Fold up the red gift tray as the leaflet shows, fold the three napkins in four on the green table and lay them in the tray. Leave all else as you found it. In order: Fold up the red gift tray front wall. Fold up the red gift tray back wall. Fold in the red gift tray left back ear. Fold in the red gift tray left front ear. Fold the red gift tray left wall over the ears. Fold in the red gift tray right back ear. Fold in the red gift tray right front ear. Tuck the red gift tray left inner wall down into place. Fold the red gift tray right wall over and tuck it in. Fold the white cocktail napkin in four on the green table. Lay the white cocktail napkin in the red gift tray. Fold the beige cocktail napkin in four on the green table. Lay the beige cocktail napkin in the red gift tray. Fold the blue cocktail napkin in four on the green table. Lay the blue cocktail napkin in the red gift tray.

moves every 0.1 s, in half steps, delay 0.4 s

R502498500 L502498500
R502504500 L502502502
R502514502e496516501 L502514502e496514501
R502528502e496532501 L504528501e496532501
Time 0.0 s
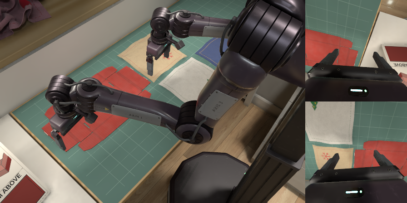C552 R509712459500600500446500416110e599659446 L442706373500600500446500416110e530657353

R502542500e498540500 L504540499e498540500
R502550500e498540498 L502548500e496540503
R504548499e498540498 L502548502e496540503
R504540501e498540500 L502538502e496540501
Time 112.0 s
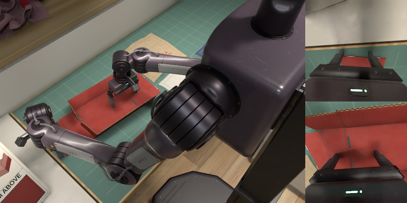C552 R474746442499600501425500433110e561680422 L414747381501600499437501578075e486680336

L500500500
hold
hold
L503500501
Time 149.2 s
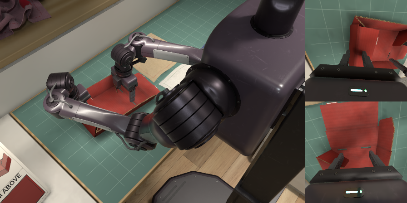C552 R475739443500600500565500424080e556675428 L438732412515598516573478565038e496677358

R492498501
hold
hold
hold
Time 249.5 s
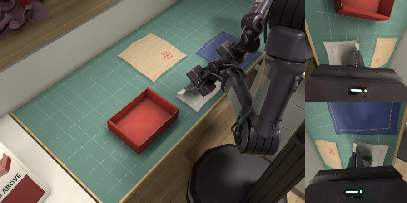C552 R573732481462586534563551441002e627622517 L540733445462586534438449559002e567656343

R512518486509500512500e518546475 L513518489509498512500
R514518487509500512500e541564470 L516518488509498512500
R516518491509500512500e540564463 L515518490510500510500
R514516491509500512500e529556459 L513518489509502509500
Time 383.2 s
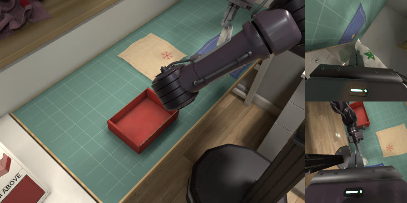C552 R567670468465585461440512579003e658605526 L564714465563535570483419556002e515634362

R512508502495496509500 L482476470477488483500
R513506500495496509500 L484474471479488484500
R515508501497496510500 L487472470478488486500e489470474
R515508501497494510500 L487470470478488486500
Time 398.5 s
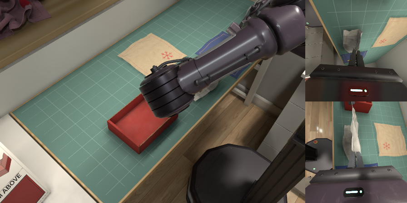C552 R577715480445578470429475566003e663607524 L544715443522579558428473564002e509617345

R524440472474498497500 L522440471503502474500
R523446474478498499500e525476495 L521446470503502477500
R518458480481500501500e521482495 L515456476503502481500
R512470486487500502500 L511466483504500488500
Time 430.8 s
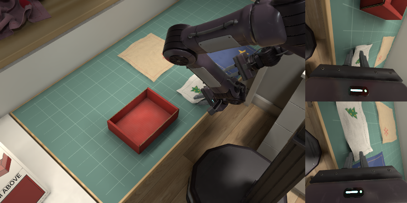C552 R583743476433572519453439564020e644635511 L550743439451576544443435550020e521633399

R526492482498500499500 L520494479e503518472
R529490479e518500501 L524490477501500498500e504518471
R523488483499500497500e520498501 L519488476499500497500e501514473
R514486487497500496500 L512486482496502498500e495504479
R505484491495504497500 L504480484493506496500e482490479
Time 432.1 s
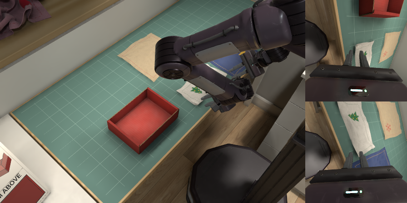C552 R590735470440578516457452576020e651630515 L556733430462584539448445566020e514631384

R493492487487522491500 L481478485487522502500e485476451
R491494486486522492500 L479480484489522503500e488480441
R489494487486522492504 L477482483490524502500e491478441
R486494488487522491500 L474482486490524502500e493476442
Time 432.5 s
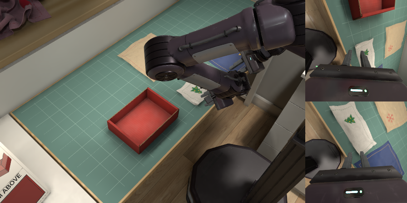C552 R589729468450586512471470591025e655626517 L554727426470588536464455582026e506622374

R482494488487522491506 L469482486489524503503e496476444
R480496487487522491500 L469484486489526503500e501478448
R477496488487522491500 L466486487489526503500e500478453
R475498487487522491500 L465488486489524503500
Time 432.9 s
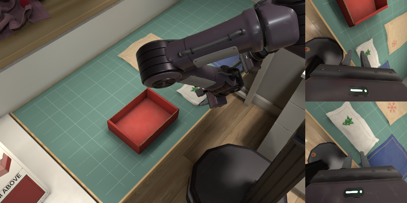C552 R586728465458590511486481597025e656628516 L548722423475591533481462590026e504617362

R474498489490524490500 L465488486491524504500
R474496489490524490500 L465490486492526502500e500474470
R474498486490524490503 L466494484492526502500e505482469
R473498483491524491500 L466496484491524504500e502484479
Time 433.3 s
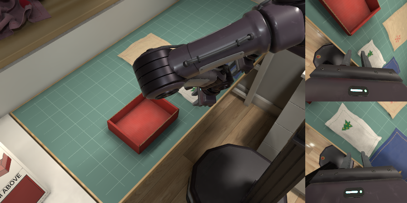C552 R581727463466594508502492600031e655633513 L541719421479593530500469595029e504611352

R472498485491524491504 L466498484492524502503
R474498486493524492500 L464500483492526502500
R472500485494524490500 L462502482494526503505
R469502481494524490500 L460502481494524503500
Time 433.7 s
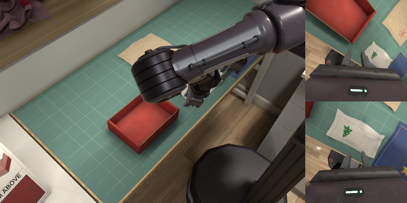C552 R575727460475597506520499598031e651641505 L533717417483595527520476595029e505607345

R470506479496524491500 L458502482492524502500
R468510479496524491500 L456504481492526502500
R465514477496524491500 L456506481494526503505
R463516476498526492500 L454508480494526503500
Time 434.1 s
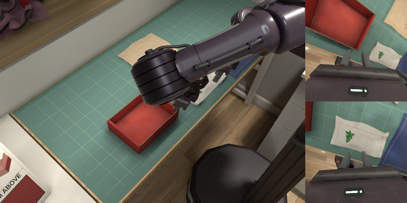C552 R569727457482598505536502593035e646647498 L525718414486596525537481591034e505603342

R464518474498526492500 L454510480494524503500
R471516478498520492500 L463508485495520502500
R481510485498514495500 L474506489496514500500
R490502493 L489502494497508501500
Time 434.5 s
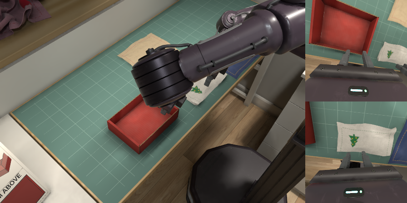C552 R560730452491600504555502583035e633653485 L513719409489597522556488582039e505599339

hold
hold
R504500502
hold
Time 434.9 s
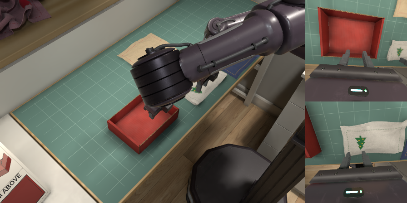C552 R554733447497600503566500575035e627654479 L506721406491598520567491574039e505599339

hold
hold
R504500502
hold
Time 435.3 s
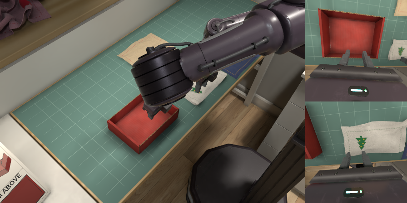C552 R553733447497600503566500575035e626654478 L506721406491598520567492573039e505599339

R504498502
hold
hold
R494502494
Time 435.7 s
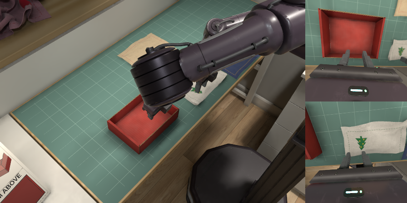C552 R553733447497600503566500575035e626654479 L505721406491598520567491573039e505599339

R484506487501500498503
R476512481502500496500
R474518477502500496500
R480524482502500496500
R486526488
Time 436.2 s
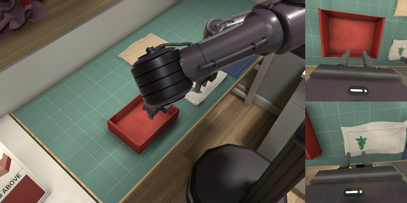C552 R552734447497600503566500575035e624654477 L506721406491598520567492573039e505599339

R494530494
R501532498
R503528499500500500500
R503520499
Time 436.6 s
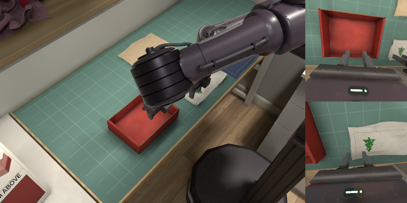C552 R547739443500600505567496575038e616652473 L505721406491598520567491573039e505599339

R502510501
hold
hold
hold
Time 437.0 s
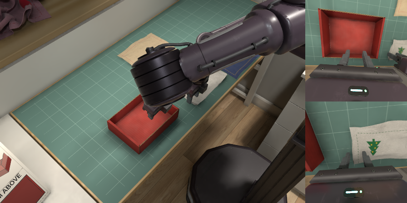C552 R546745442501600505567496575038e614651472 L506721406491598520567492573039e505599339

hold
hold
R505498498
hold
hold
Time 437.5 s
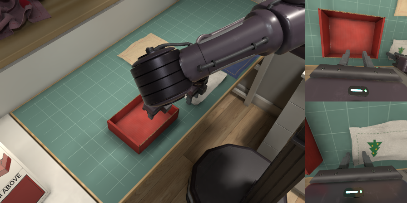C552 R546746442500600505566496575038e614651472 L505721406491598520567492573039e505599339

hold
R502500501
R502506501
R503508499
R503510499
R504508500
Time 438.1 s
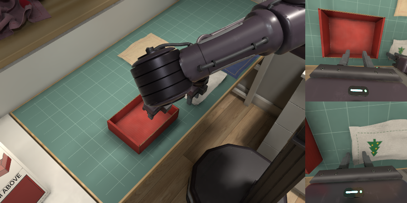C552 R546746442500600505566496575038e614651472 L505721406491598520567491573039e505599339

R504506500
R504506500501502498495
R505506503
R507506504503500499491
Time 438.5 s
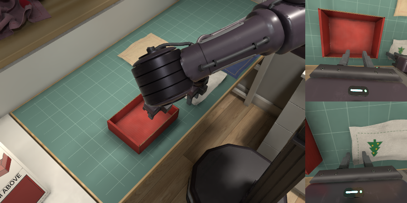C552 R546747442500600505566497575037e614651472 L506721406491598520567492573039e505599339

R508504506
R511504508504500497492
R511506508
R511506508503500499493
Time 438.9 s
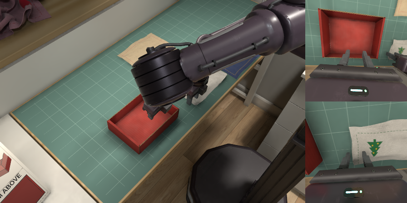C552 R546747442501600504567496574038e614651472 L505721406491598520567491573039e505599339

R513506509504500497500
R510506507504500497495
R510506507504500497500
R511506508505500496494
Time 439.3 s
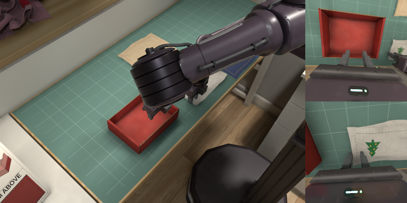C552 R546747442501600505567496575025e614651472 L505721406491598520567491573039e505599339

R512506511505500496500
R512506511505500496496
hold
R513508509
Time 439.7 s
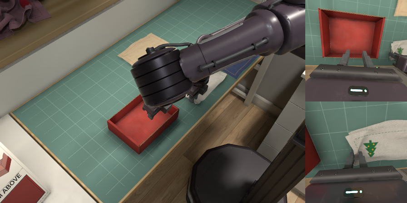C552 R547747443502600507566493574013e614651471 L505721406491598520567491573039e505599339

R513508509
R514508512
hold
hold
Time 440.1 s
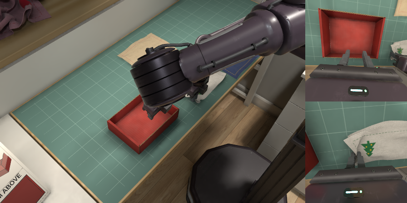C552 R548747444504600509566491574008e613651471 L505721406491598520567491573039e505599339

hold
R511508508504500497495
hold
hold
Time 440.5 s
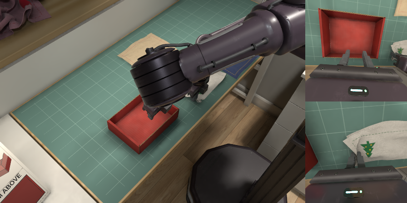C552 R548747444504600508566491574007e614651472 L505721406491598520567491573039e505599339

hold
hold
hold
hold
R509500505500502500500
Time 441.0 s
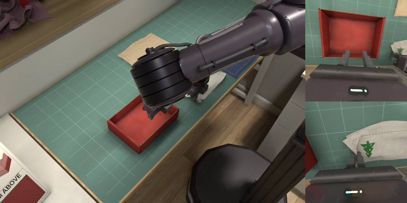C552 R548747444504600509566491574007e614651471 L505721406491598520567491573039e505599339

R510492507499502502500
R508480506497500505500
R508470506494500506500
R509466509493500505500
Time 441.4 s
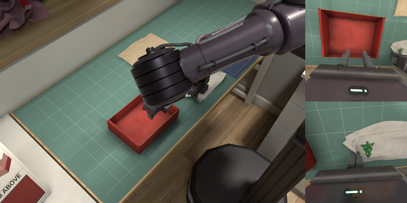C552 R549746445505599509567490574003e614651472 L505721406491598520567491573039e505599339

R512468511493498505500
R516472513491500504500
R517474516490500506500
R517480516490500506500
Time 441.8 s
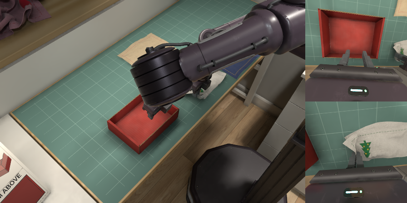C552 R550741447500600506567496574003e620653476 L505721406491598520567492573039e505599339

R518486517490500506500
R519490519489500508500
R520490522488500509500
R523492521488500509500
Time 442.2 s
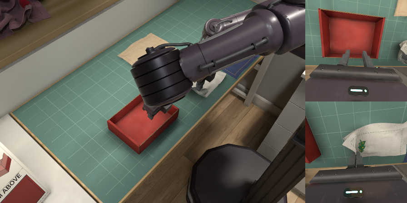C552 R553736450496600499567503574003e625653480 L505721406491598520567491573039e505599339

R524494522485500510500
R522496523485500510500
R522496523487500511500
R522498523487500511500
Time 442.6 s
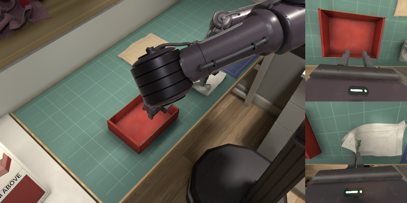C552 R557733454490599490566514574003e636652488 L505721406491598520567491573039e505599339

R523502521487500511500
R521504520487500511500
R521504520487500511500
R522508523487500511500
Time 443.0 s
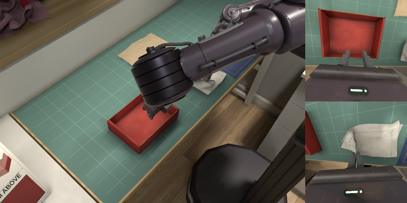C552 R562733460482596479564527571003e647650494 L505721406491598520567491573039e505599339

R520508522489500512500
R517508516491500509500
R512506511492500507500
R508504506
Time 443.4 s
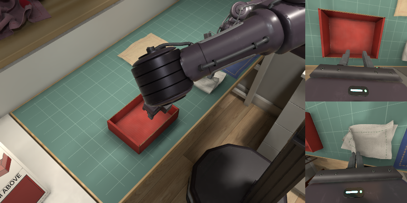C552 R566734465474592470561540568003e656648497 L505721406491598520567491573039e505599339

hold
hold
hold
hold
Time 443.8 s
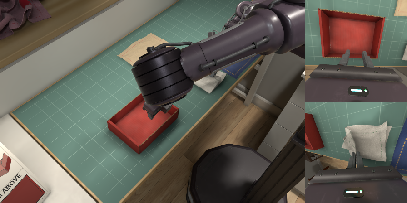C552 R569735467469588465559547566003e660646498 L506721406491598520567492573039e505599339

hold
R501500498
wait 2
R503498499
hold
R504500502
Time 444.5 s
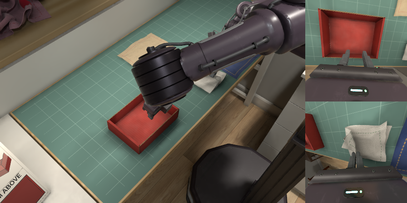C552 R568736467469589465559546566003e660646498 L505721406491598520567492573039e505599339

R508500506498500504500
R512502511494500506500
R515504515492500507500
R516506517491500509500
R516508517491500509500
R516508517489500508500
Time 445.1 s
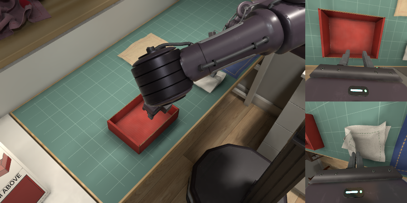C552 R569736468467587464558549565003e661646498 L505721406491598520567491573039e505599339

R516506517488500509500
R517506516490500510500
R517508516490500510500
R517510516490500510500
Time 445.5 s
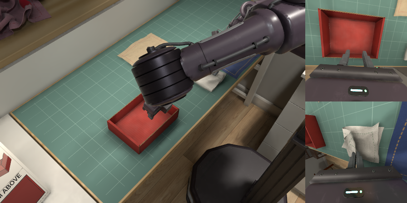C552 R572738472462582457555557561003e664644499 L506721406491598520567492573039e505599339

R515510515488500509500
R514510517488500509500
R512508516490500510500
R511508513490500510500
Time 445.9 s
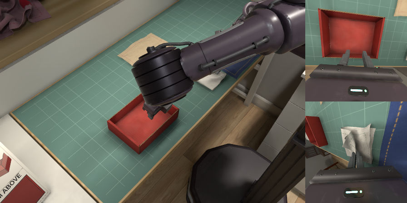C552 R576740476456575451550566556002e666644499 L506721406491598520567492573039e505599339

R510506510492500507500
R506504506495500504500
hold
hold
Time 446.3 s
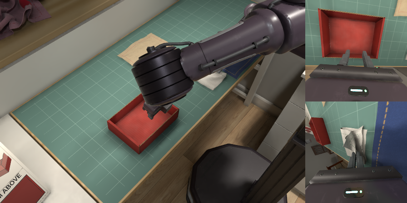C552 R578742479451567444545574550002e665644499 L506721406491598520567492573039e505599339

R503498499
hold
hold
hold
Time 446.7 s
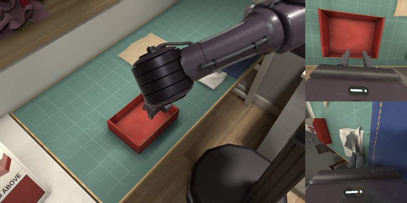C552 R579742480449565443543576548002e664644499 L506721406491598520567492573039e505599339

R503498499500500500511
R503496499
hold
hold
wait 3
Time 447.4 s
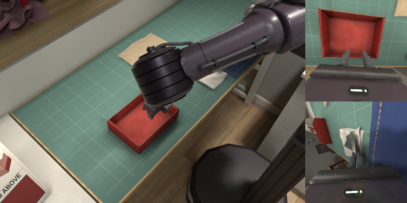C552 R579742480450565443543576548002e664644499 L506721406491598520567492573039e505599339

hold
hold
R508498506
R515498515
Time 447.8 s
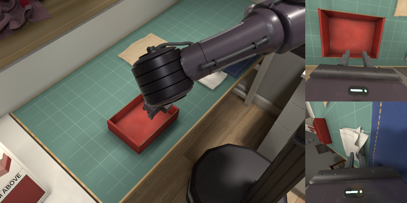C552 R579742480450565443543576548013e664644499 L506721406491598520567492573039e505599339

R521498525
R523498528500500500503
R524492531501500498503
R522486530504500497505
R518478530505500496500
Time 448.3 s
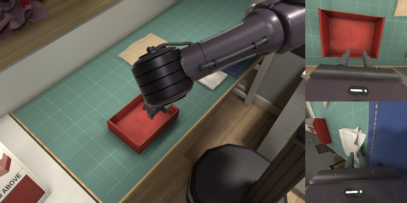C552 R581742483450565443543576548013e665643500 L506721406491598520567492573039e505599339

R517474527506500494510
R514472528510500494500
R513474527512500495505e521484507
R510472528513500493500
